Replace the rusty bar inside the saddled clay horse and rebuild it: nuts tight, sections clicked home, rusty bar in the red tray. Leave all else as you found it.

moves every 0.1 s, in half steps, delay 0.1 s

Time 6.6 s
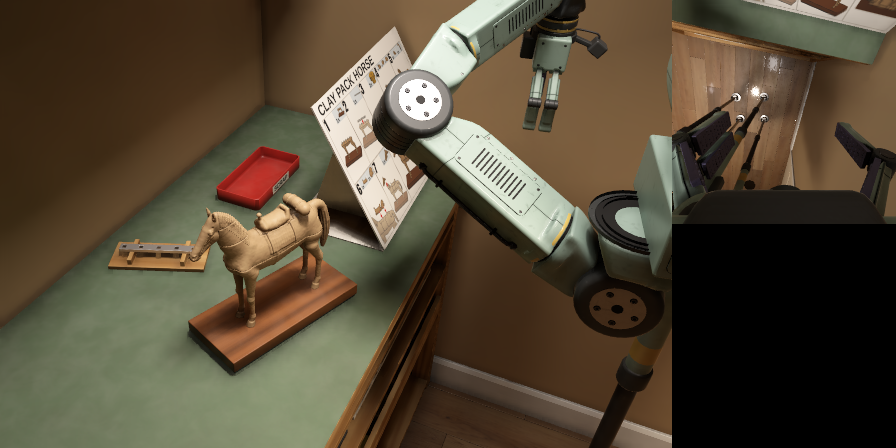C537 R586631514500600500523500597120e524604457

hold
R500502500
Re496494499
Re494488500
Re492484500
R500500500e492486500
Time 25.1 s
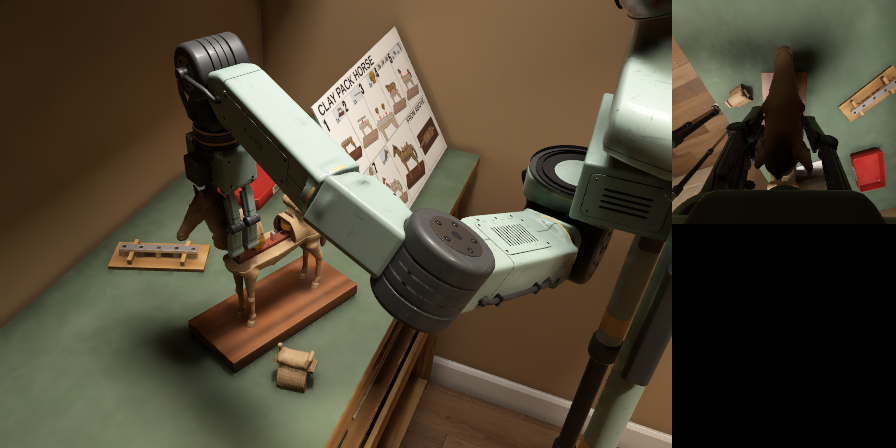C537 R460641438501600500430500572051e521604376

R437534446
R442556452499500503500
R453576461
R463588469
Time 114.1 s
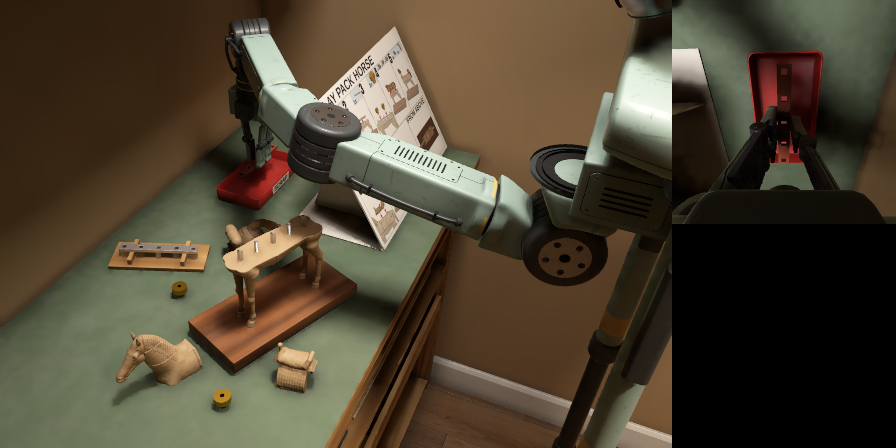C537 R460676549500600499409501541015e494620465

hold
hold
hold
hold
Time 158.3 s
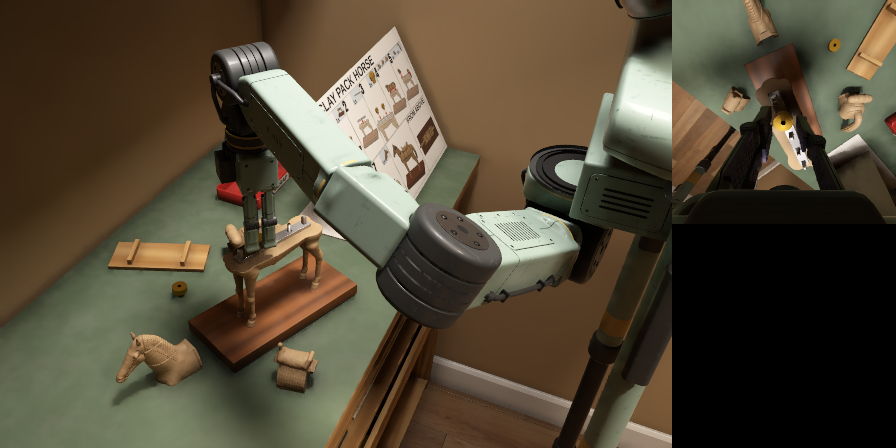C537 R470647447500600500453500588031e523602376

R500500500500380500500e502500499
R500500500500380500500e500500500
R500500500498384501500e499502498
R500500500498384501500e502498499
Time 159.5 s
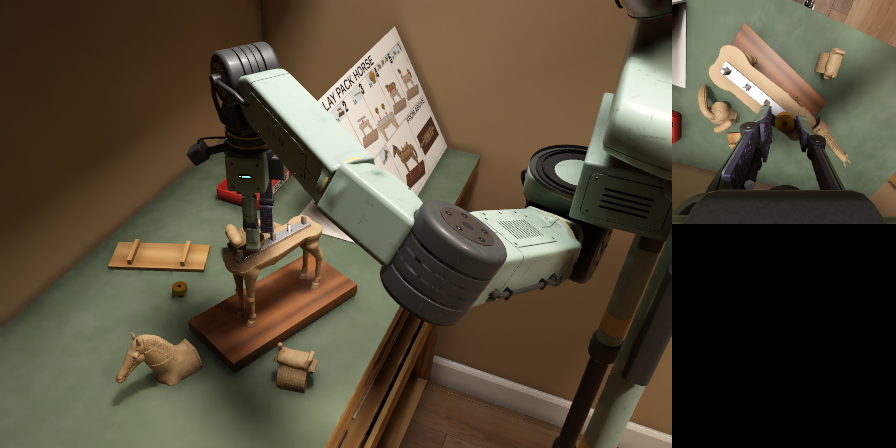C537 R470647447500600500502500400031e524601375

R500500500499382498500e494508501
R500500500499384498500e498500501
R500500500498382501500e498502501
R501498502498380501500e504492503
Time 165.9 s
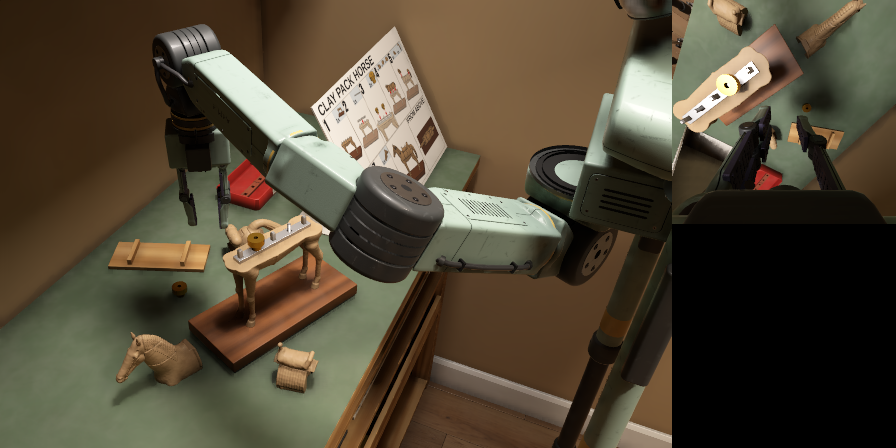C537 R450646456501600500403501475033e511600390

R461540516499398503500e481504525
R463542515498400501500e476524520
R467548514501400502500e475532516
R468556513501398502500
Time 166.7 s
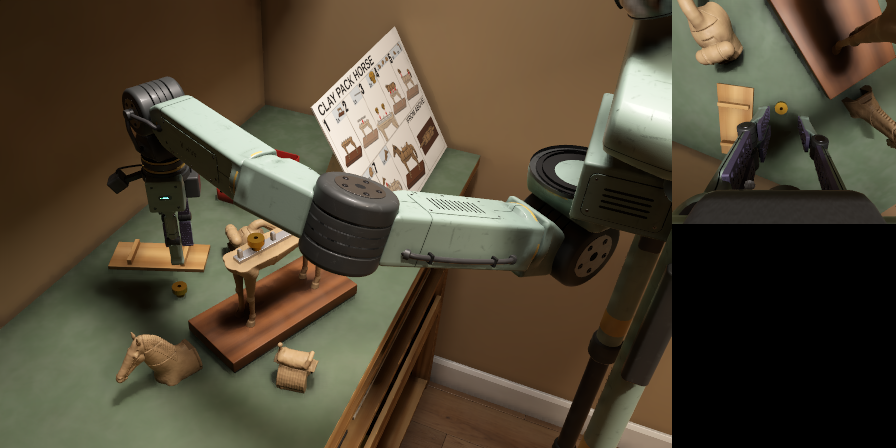C537 R436669462500600500522500402036e502608400

R493560503500420500500
R496546502500440500500
R498526501501466502500
hold
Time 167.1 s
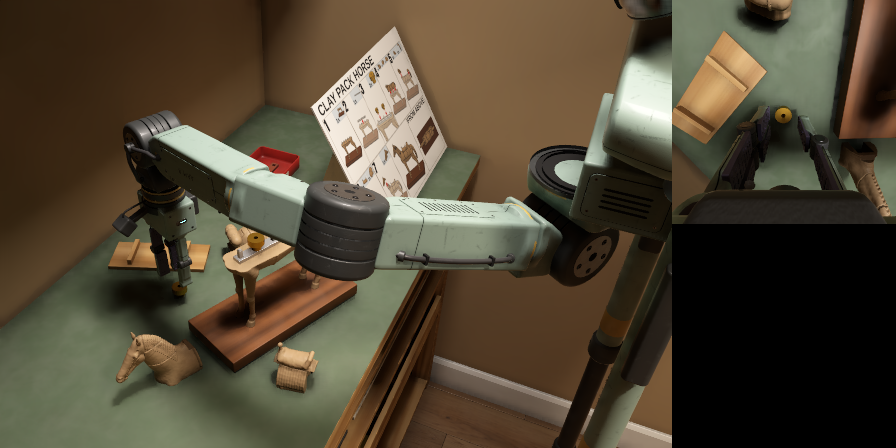C537 R434681462501600500569500428036e500611401

hold
hold
hold
R500514500500500500497
R500526500500500500496
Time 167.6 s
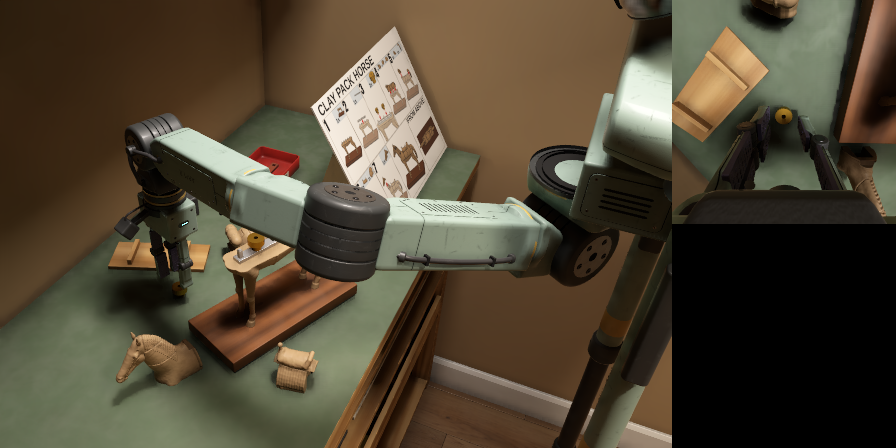C537 R434681462500600500570500429036e500611401

R500528500
R500522500
R500512500
R500504500
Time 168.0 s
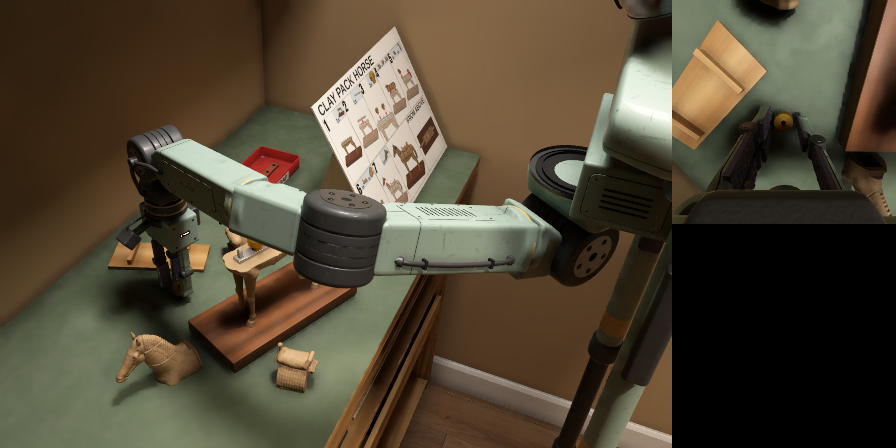C537 R434686462500600500570500429032e500614401

hold
R500500500500500500484
hold
hold
hold
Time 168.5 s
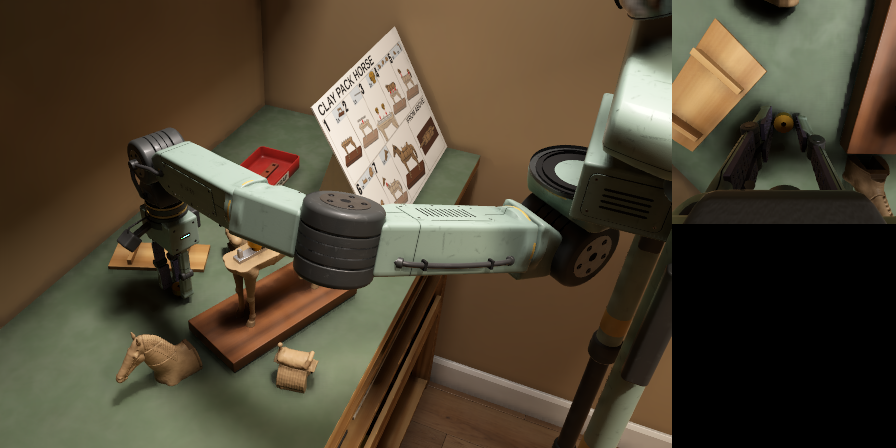C537 R434687462500600500570500429028e499614401

hold
hold
hold
R500500500500500500490
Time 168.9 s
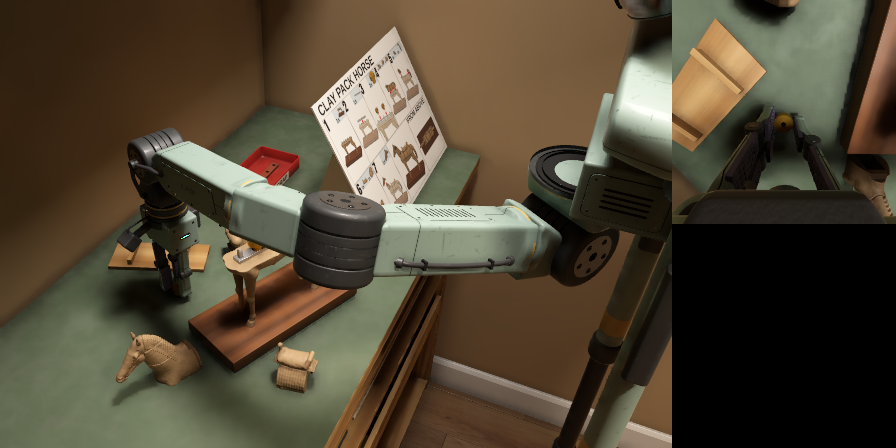C537 R434687462500600500570500429023e499614401

hold
hold
hold
hold
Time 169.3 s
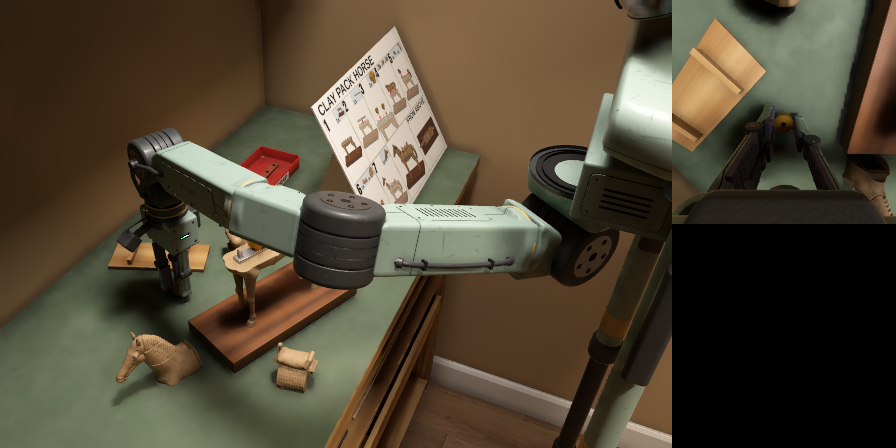C537 R434687462500600500570500429023e499614401

R502470499500496500500
R508438498500490500500
R521416499500482500500e515468490
R537406498499476498500e521476479
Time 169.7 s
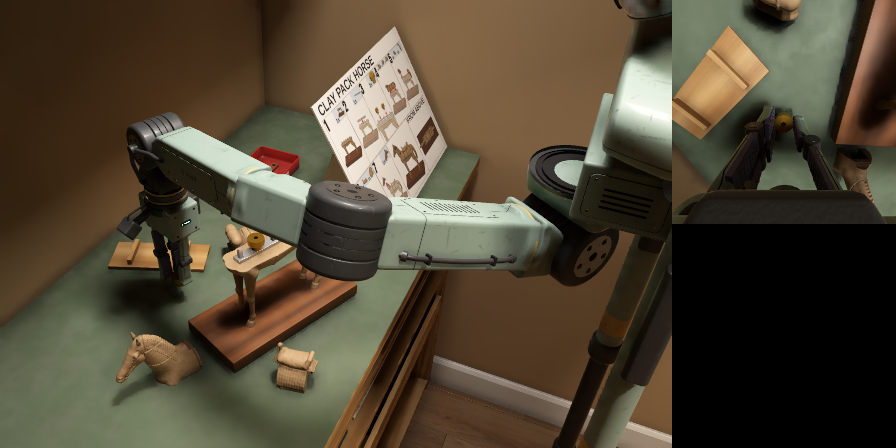C537 R436678462499600500574501433023e501610400

R553408495499476498500e523486469
R565412493499476498500e528480467
R576418493499476498500e529484464
R581426493499476498500e534480464
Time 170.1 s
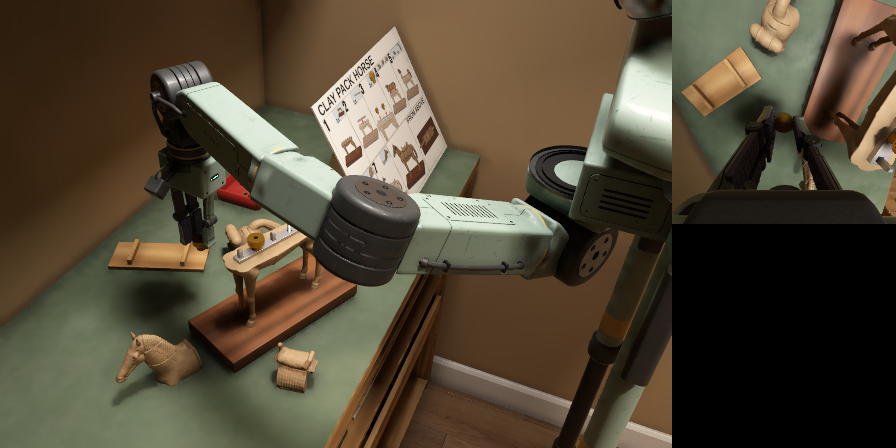C537 R448658461499600500585501448023e506605394

R587434492499474498500e539470466
R591440492500474496500e535484466
R594450493501470497500e537488465
R593460491501468497500e545478468
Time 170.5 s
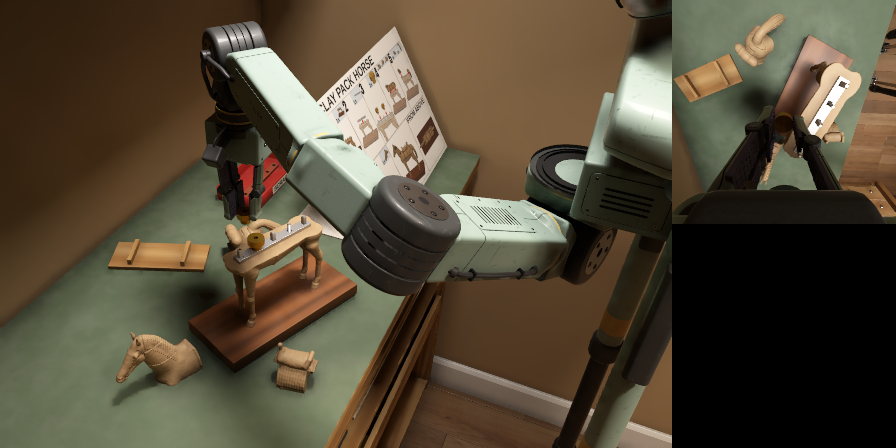C537 R467644459499600500594501465023e514600386

R574478494499468498500e540476477
R551496496498472496500
R525512497500480496500
R508520498501490497500
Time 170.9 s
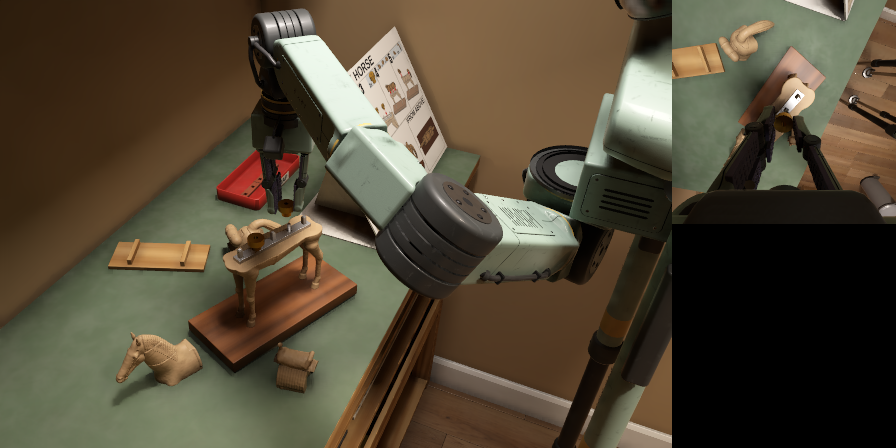C537 R481640458500600500599500487023e523596380

R502514499500496500500
hold
hold
hold
hold
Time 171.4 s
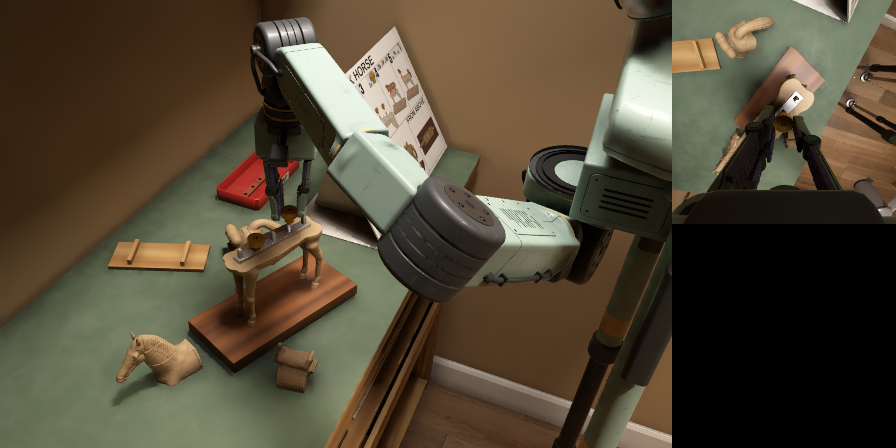C537 R482642458500600500599500490023e523596379

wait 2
R500502500500496500500
R500502500500494500500
R500504500500494500500
R500504500
R500506500500496500500
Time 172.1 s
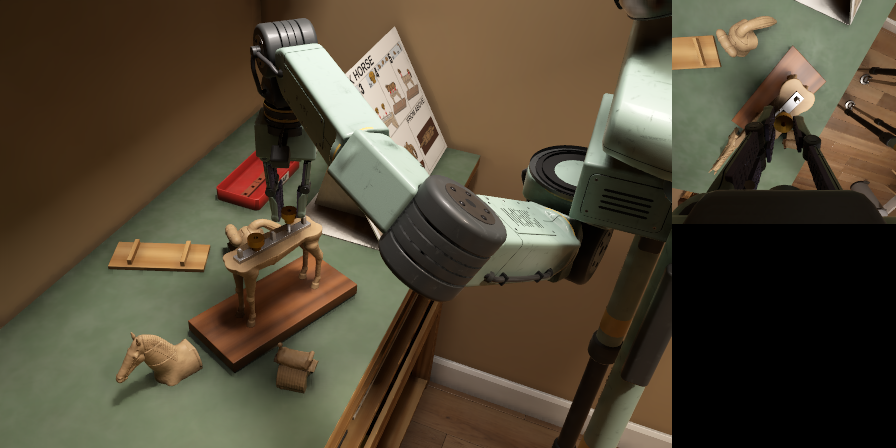C537 R482643458500600500600500493023e524596379

R500508500
R500508500500498500500
R500508500
hold
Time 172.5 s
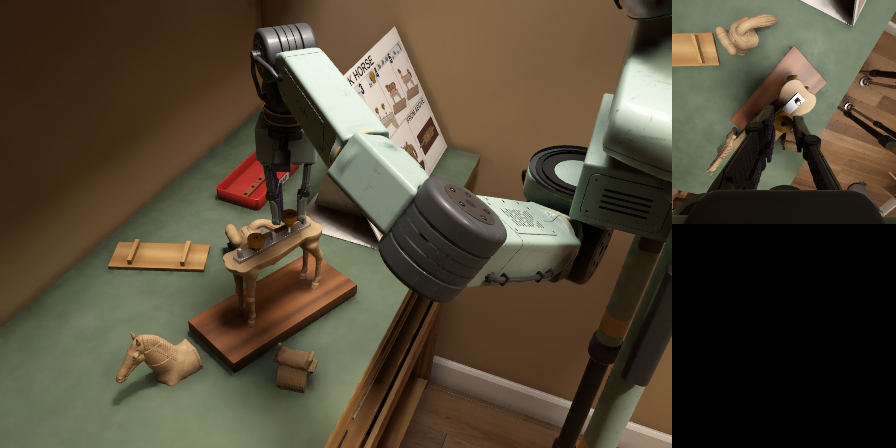C537 R482645458500600500600500495023e524596379

hold
hold
R500504500
R500508500
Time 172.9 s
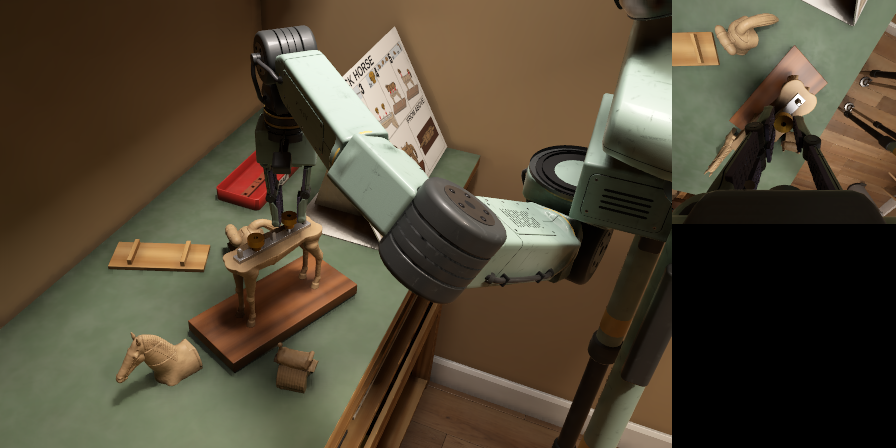C537 R482645458500600500600500495023e524596379

R500508500
R500506500500508500500
R501504502502550499500
R500504500502594499500
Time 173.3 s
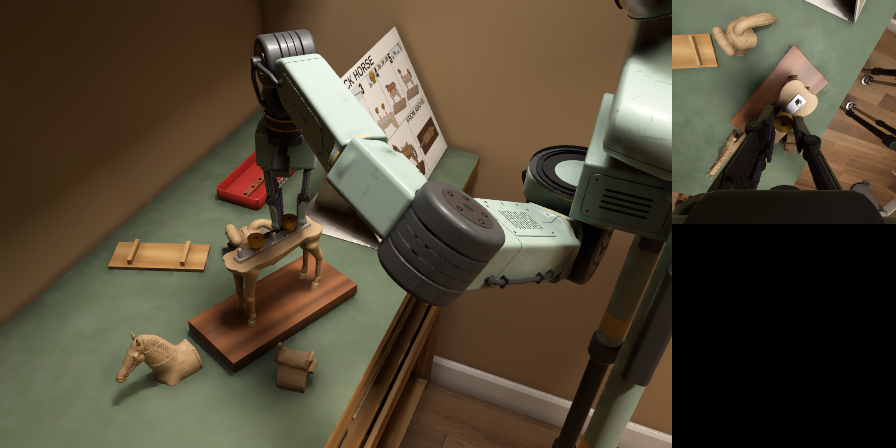C537 R482646458500600500599500488023e523597379

R500504500500616500500
R500504500500620500500e466562498
R498504501502620499500e479540499
R498504501502620499500e494512501
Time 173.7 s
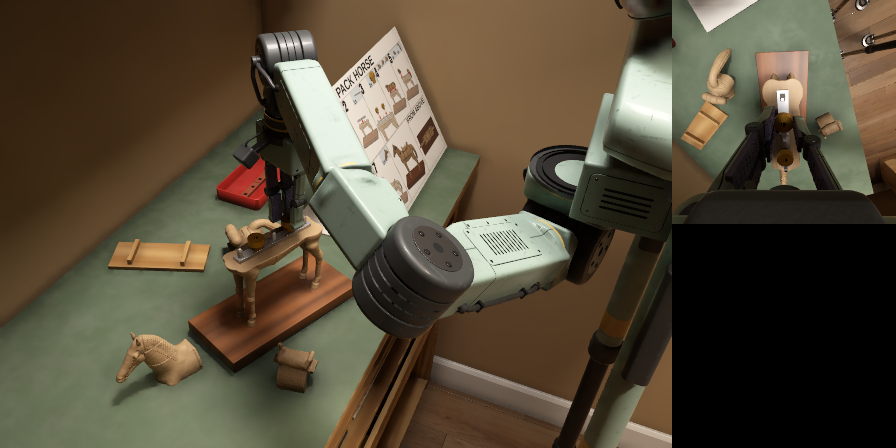C537 R482646458500600500557500418023e517608378

R499504503500618500500e498502501
R499504503500620500500e500500500
R499504503502622499500e497508499
R499504503502620499500e500502500
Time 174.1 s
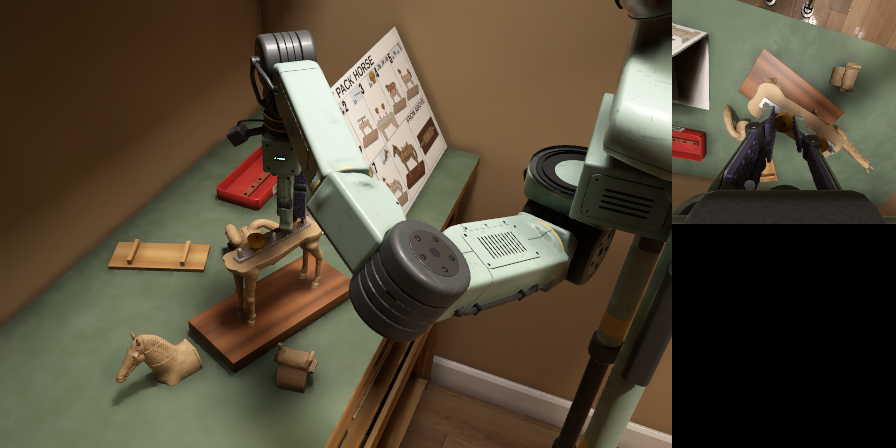C537 R481646457500600500471500404023e517609378

R499504503502618499500e502496499
R499504503502622499500e498502501
R499504503502618499500e500502500
R499504503502620499500e497508499
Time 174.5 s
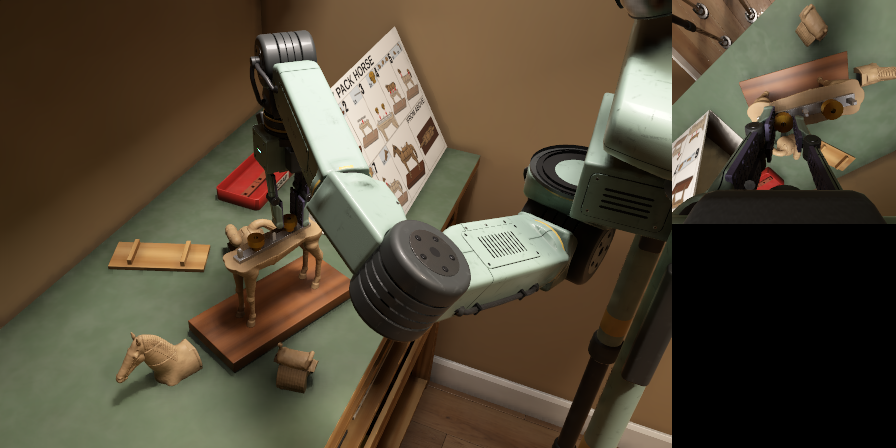C537 R481646457499600500407499464023e517609378

R500504504502618499500e496504502
R502504504500618500500e496504502
R502504504500618500500e496504502
R502504504501622497500e501496502
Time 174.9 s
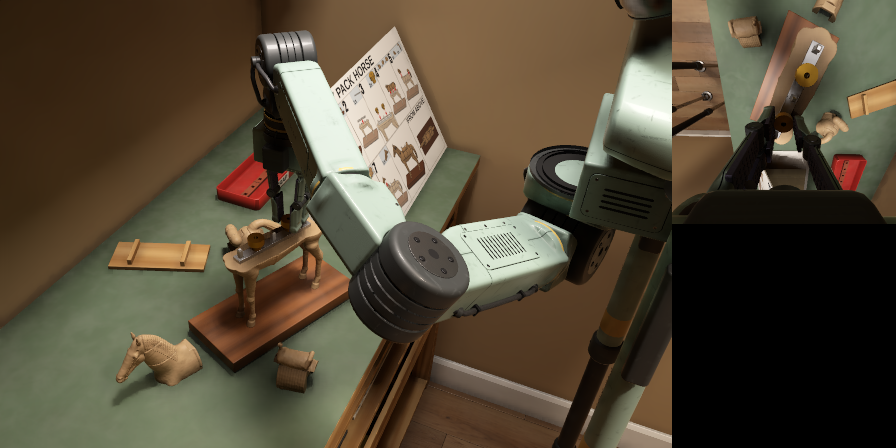C537 R481647458499600500413499549023e517609378

R501504502501622497500e498502501
R501504502499618498500e498502501
R501504502500618500500e498502501
R501506502500618500500e498504501
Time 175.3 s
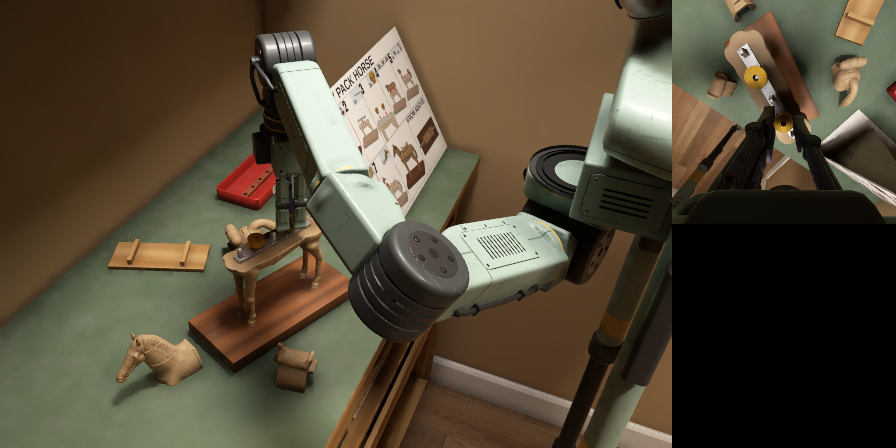C537 R481647458499600500485500599023e517609378

R501506502499618498500e502496499
R501506502499610498514e496508500
R501506502500568500509
R501502502500528500500
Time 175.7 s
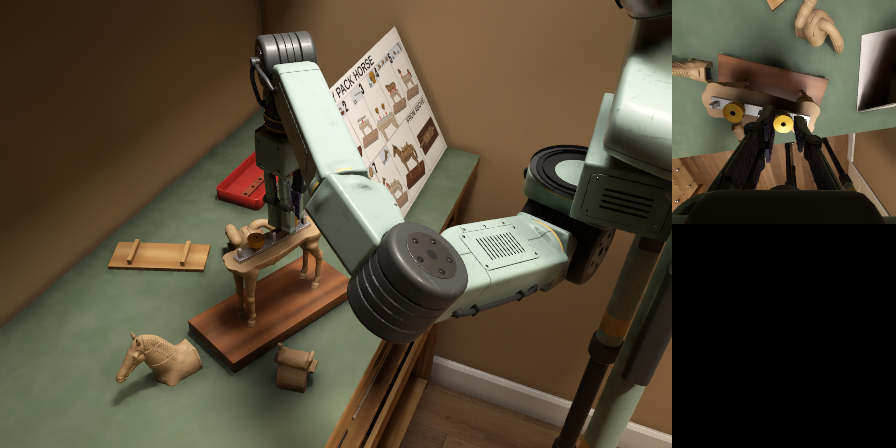C537 R482647458500600500562500579027e516610378

hold
R500500500500492500500
R500500500500450500500
R500500500500406500500e524454500
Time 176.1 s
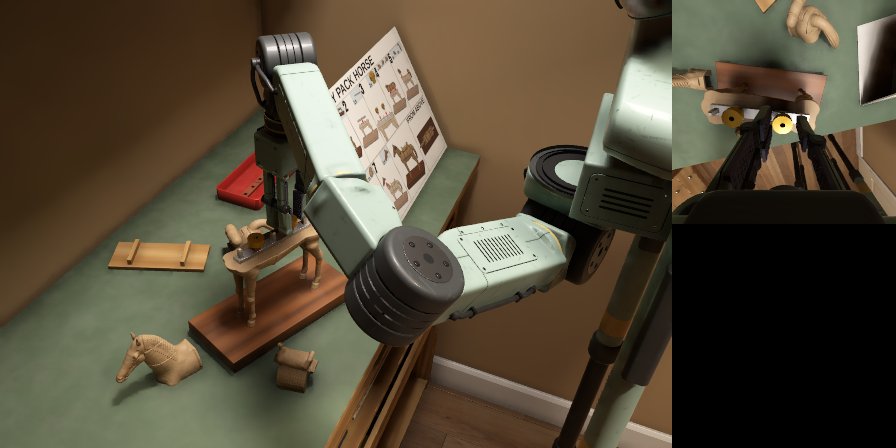C537 R482647458500600500560500580032e516611378

R498500501500386500500
R497500499500380500500e521464501
R499500498500380500500e513478500
R500500500500380500500e505494497
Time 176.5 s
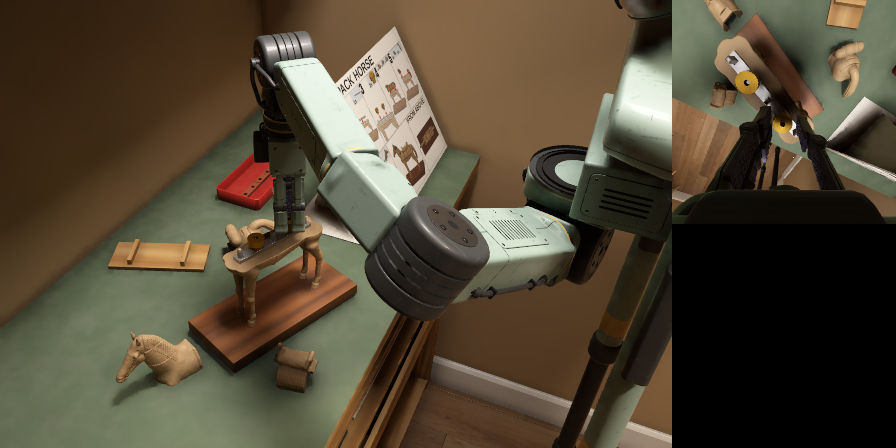C537 R481647458500600500478500598032e520602378

R500500500500384500500e499502498
R500500500500384500500e502500499
R499500498500382500500e499504498
R499498498500380500500e502498499
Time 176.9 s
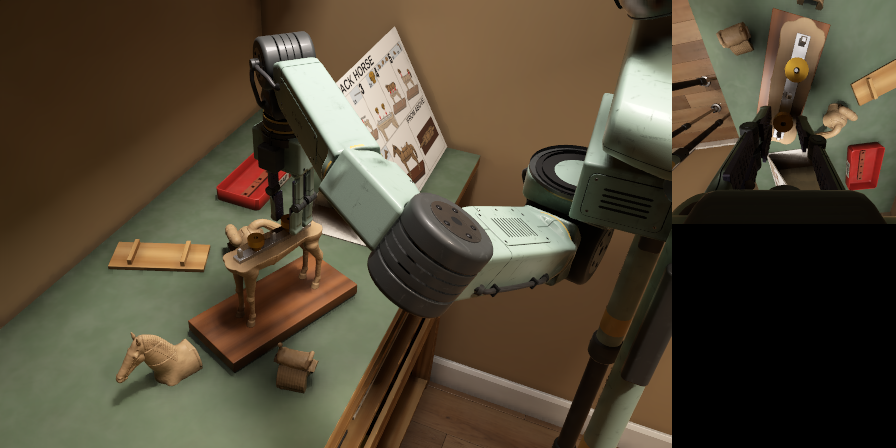C537 R481647458500600500411500545032e521601378

R500500500500380500500e504494500
R502500499498384501500e500502500
R502500499500380500500e497506499
R500500500500382500500e500500500
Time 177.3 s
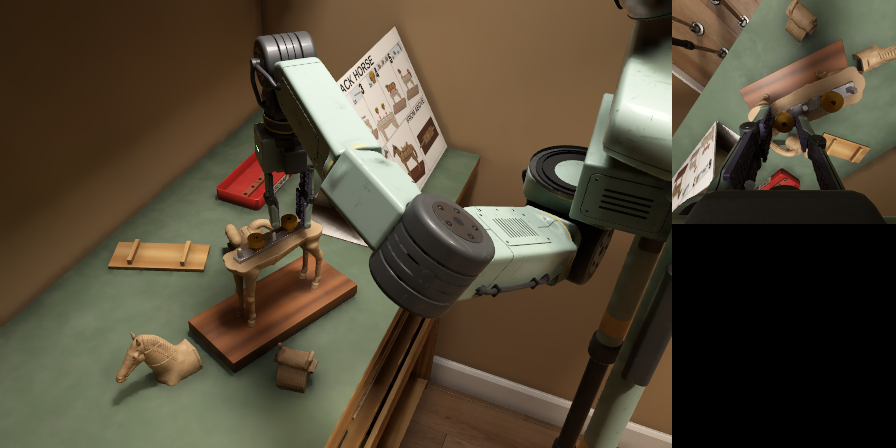C537 R482647458500600500409500458032e521601378

R500500500500382500500e498502501
R500498500500384500500e503496501
R500500500500382500500e503494501
R500500500500382500500e498502501
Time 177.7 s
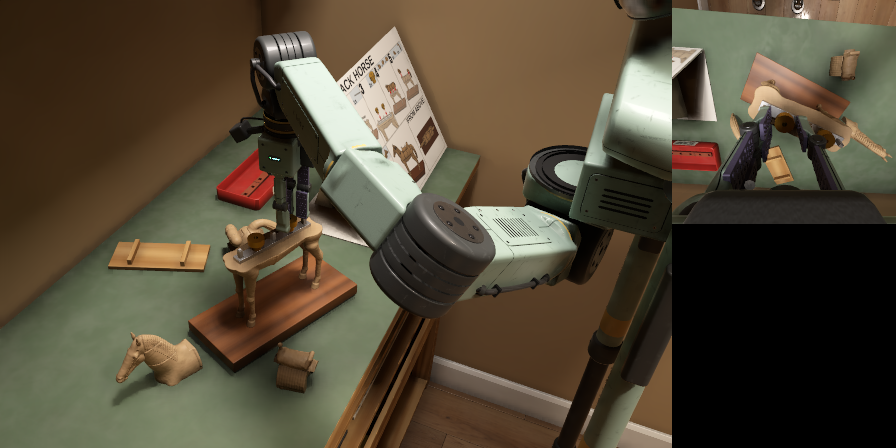C537 R481647458500600500476500403032e522600378

R501500502500382500500e496506500
R500500500499382498500e501496502
R502500499499382498500e498500501
R502498499500384500500e496508500
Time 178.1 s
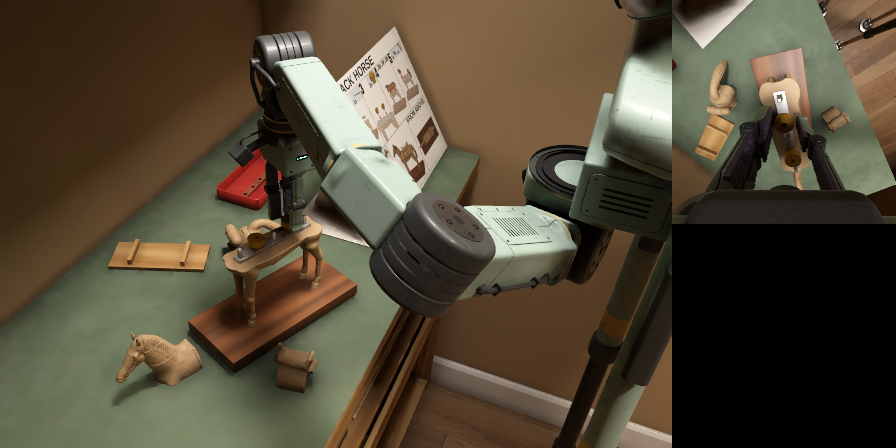C537 R481647458500600500562500422032e522600378

R500500500498384501500e503496501
R498500501498390501484
R501498502500432500500
hold
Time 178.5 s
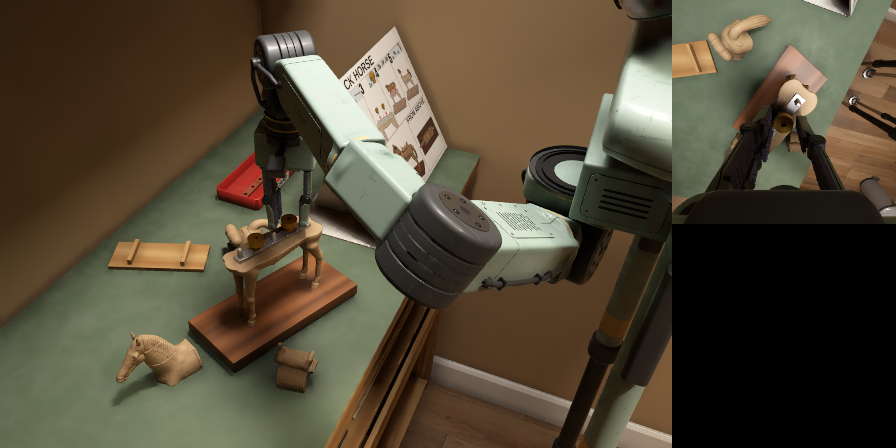C537 R482647458500600500600500492029e523598378

hold
R500502500500500500500
hold
hold
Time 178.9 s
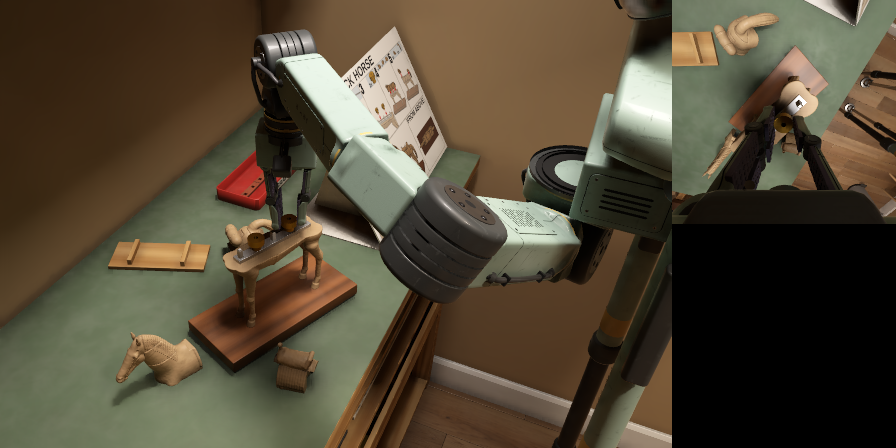C537 R482647458500600500600500496023e524596379

R500500500500500500490
R500500500500508500500
R500502500500550500500
R500502500500596500500e471550494
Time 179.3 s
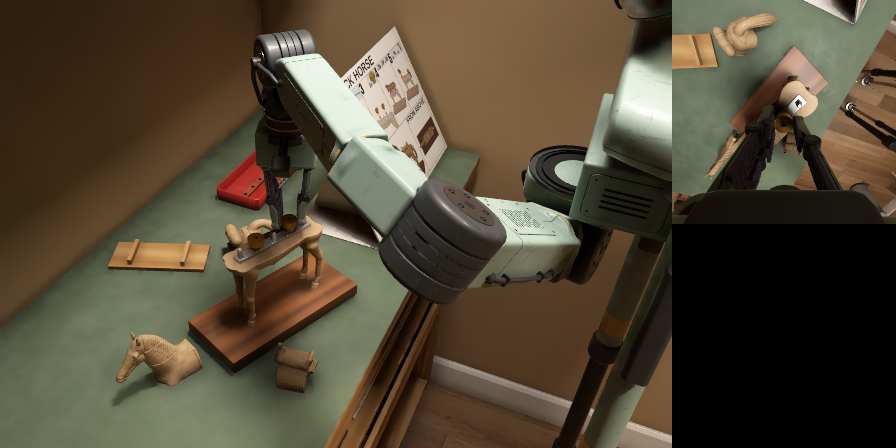C537 R482647458500600500599500488023e524597379

R500502500500614500500
R500502500502620499500
R500502500502618499500e483532501
R498502501502620499500e489520501
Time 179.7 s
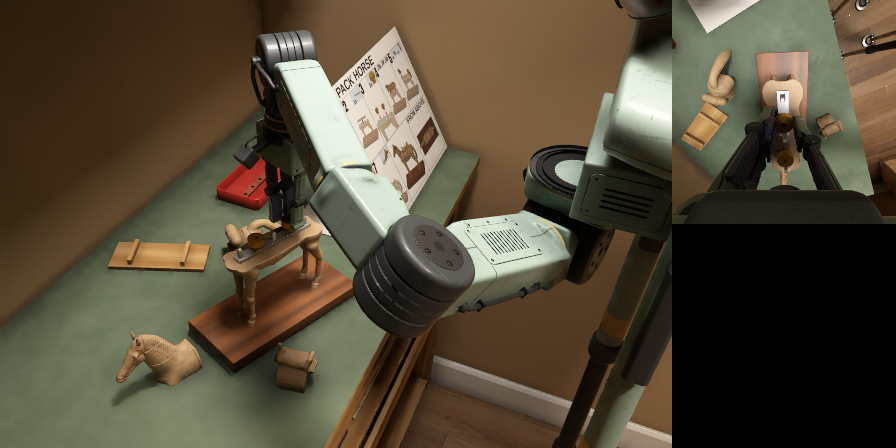C537 R482647458500600500557500418023e518607378

R498502501500620500500e497506499
R498502501500620500500e501496502
R498502501502616499500e498504501
R499502503502616499500e500500500
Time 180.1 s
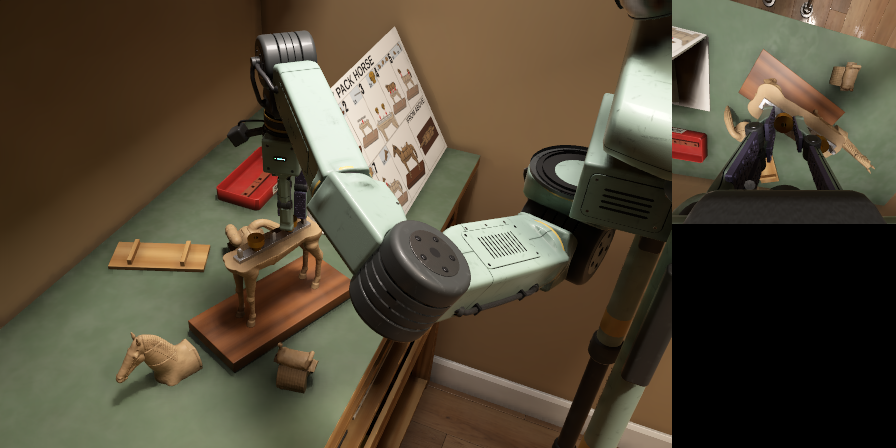C537 R482647457500600500470500405023e517609378

R497502504500618500500e496504502
R499502503502620499500e498502501
R500502504502618499500e504492500
R500502504502618499500e498502501
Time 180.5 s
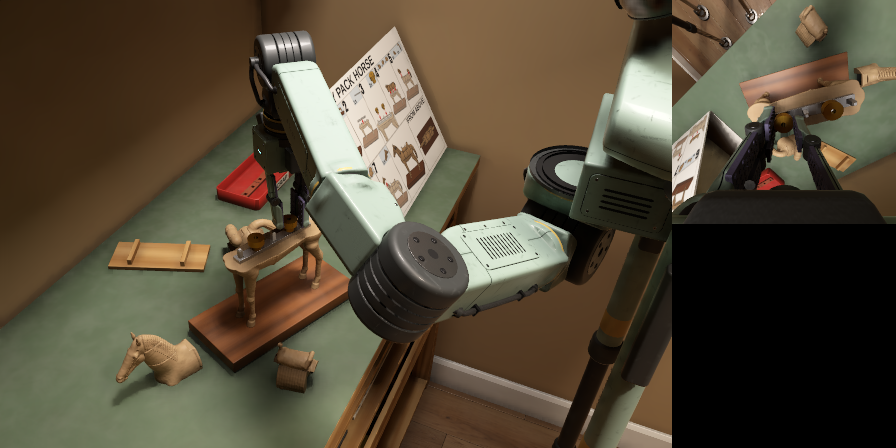C537 R481647457500600499407500463023e516609378

R500502504502618499500e496504502
R500502504502620499500e497504499
R502502504502620499500e498504501
R503502505502620499500e503494501
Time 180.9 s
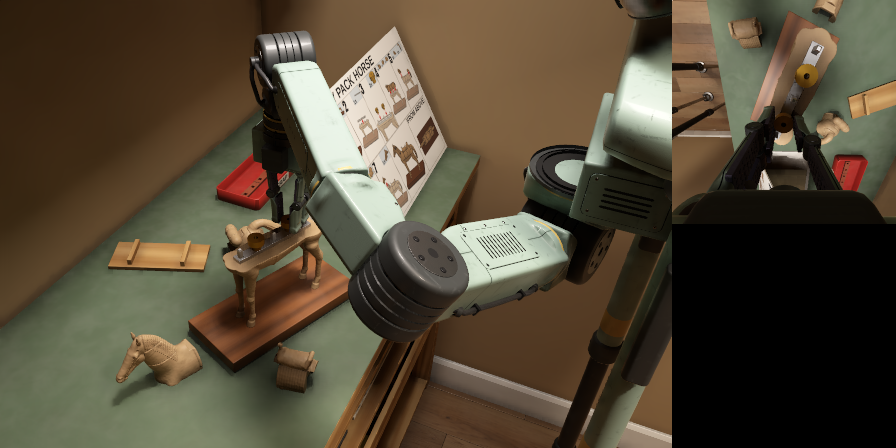C537 R481647457499600499413500550023e516609378

R503502505501616497500e498502501
R502502504501618497500e498502501
R504502503501618497500e498502501
R504502503502618499500e497506499
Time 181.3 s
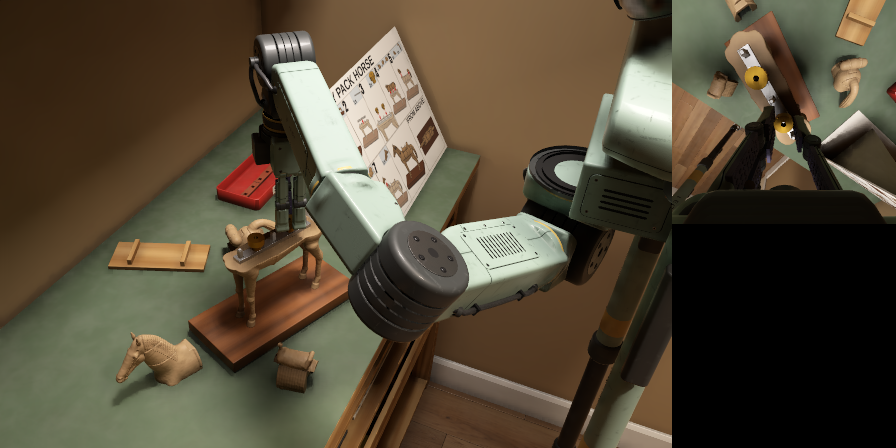C537 R481647458500600500484500599023e517609378

R504502503502620499500e500500500
R504502503500610500500e497506499
R503502501500570500500
R503502501
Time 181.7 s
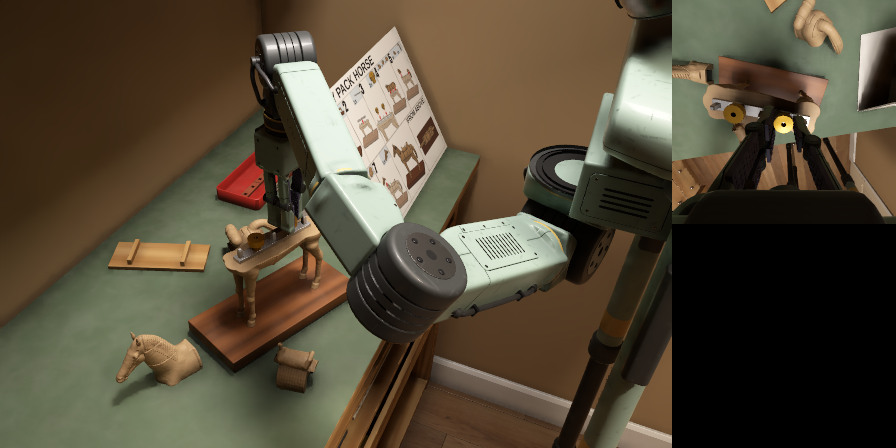C537 R481647458499600500562501578023e516610378

hold
hold
R503502501501500497514
R503502501501500497509
R503502501500500500500
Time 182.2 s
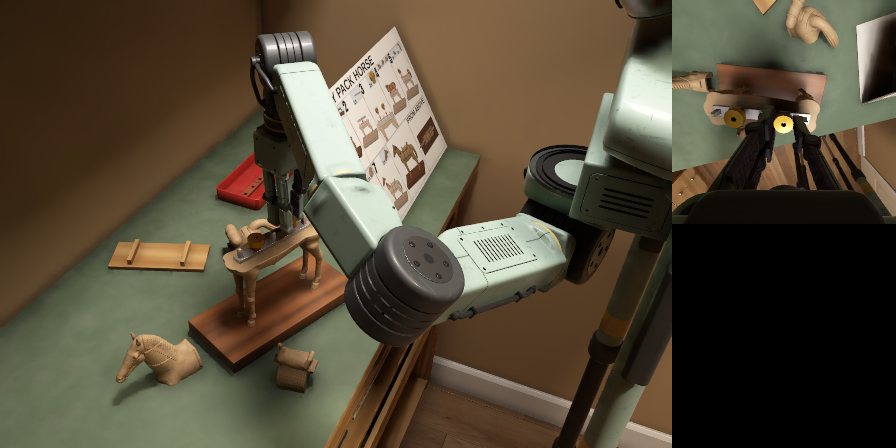C537 R481647458500600500566500576024e516611378

R500500500
R500498500500472500500
R500498500500426500500
R498500501500394500500e529448500
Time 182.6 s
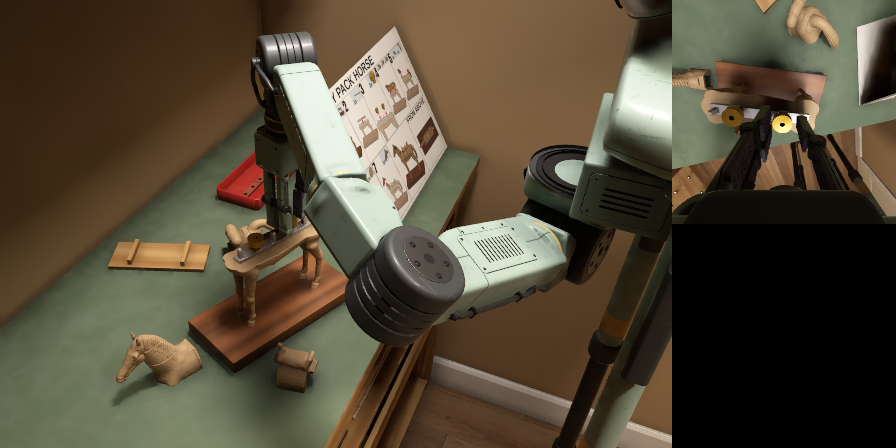C537 R482647458500600500559500581032e516610378

R499500498500382500500
R499498498500382500500e516474501
R500500500500384500500e504494500
R498502501500384500500e502496499
